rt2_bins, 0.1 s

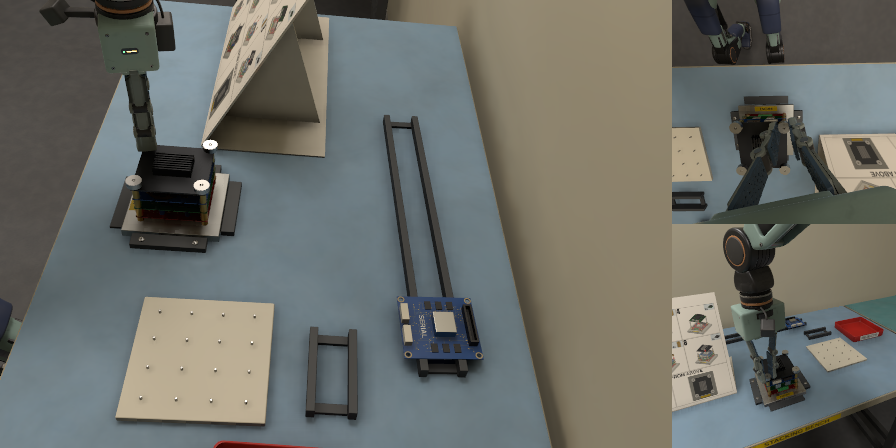R 377 182 101, 0 0 -100, -24 97 0, 17. Base. Camera 585 -499 675, 6 68 -73, 100 1 9

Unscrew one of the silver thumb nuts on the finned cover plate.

0 128 128 128 128 128 100 195 128 128 128
